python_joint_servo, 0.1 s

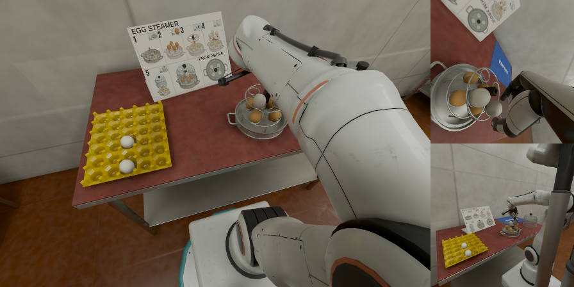R joints 8 -23 125 -66 62 10, 443 -220 167, -21 -53 -82, 91 -41 3, 32, tips 21 29 177, 22 104 178, 9 63 99, -14 58 87, -31 57 79. Torso joints 308. Base. Camera 12 136 566, 58 -16 -80, -27 -96 0
arm.servo_j([0.147, -0.393, 2.178, -1.152, 1.082, 0.170])
arm.gripper.move(0.032)
arm.move_thumb(0.021, 0.029, 0.177)
arm.move_index(0.022, 0.104, 0.178)
arm.move_middle(0.009, 0.063, 0.099)
arm.move_ring(-0.014, 0.058, 0.087)
arm.move_little(-0.031, 0.057, 0.079)
torso.move(0.308)
base.move(0.000, 0.000, 0.000)

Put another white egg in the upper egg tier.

arm.servo_j([0.175, -0.407, 2.083, -1.048, 1.074, -0.026])
arm.gripper.move(0.033)
arm.move_middle(0.009, 0.062, 0.105)
arm.move_ring(-0.014, 0.056, 0.091)
arm.move_little(-0.030, 0.055, 0.083)
